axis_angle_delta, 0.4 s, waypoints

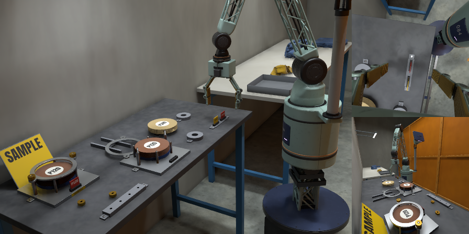R 485 25 937, 0 0 -100, -82 57 0, 154. Base. Camera 735 1901 1619, 0 -93 -36, -100 2 -6

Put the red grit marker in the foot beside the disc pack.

position: 0.0 0.1 -2.4; gripper: 8.5
base: 0.0 0.0 0.0
